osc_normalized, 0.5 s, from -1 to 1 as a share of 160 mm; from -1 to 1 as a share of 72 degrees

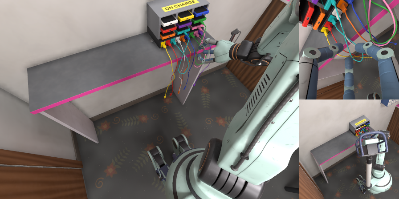R 394 -262 924, 79 18 -59, -56 -20 -81, 26, tips 0 -21 147, 18 11 146, -18 11 147. Base. Head -25 62. Camera 39 183 1389, 43 -20 -88, -42 -91 0

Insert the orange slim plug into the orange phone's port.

[-0.210, 0.073, -0.393, -0.360, 0.255, 0.329, 0.63, 0.000, 0.000, 0.000, 0.000, 0.000, 0.000, 0.000, 0.000, 0.000, 0.000, 0.000, 0.000, 0.000, 0.000]
